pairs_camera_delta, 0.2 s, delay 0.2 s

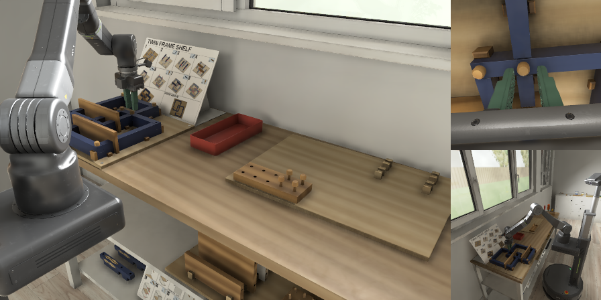R -349 -166 1506, 0 89 45, 77 29 -57, 27. Base. Camera 609, 0 -90 -44

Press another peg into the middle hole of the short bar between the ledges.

position x=+55 y=-8 z=-66 rotation rx=-0.1 ry=+0.0 rz=+0.1 grip=+3 | base forward=+0 left=+0 turn_left=+0.0
